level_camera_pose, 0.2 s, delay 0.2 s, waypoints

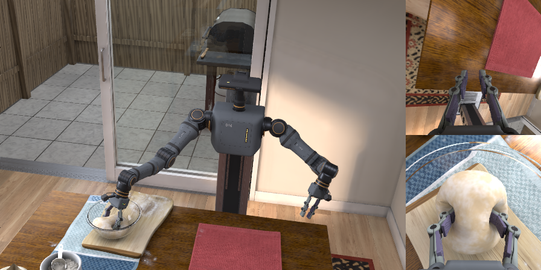R -364 1317 1628, -31 88 -36, -68 6 73, 72. L 531 1250 1676, -36 91 -22, -91 -39 -15, 25. Camera 1376, 2 46 89, 100 -4 0
R409829657469588464432506573072 L633813669464591478409461485025

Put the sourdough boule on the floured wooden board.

R408832657469589465432505573060 L632813669464591478410460485025
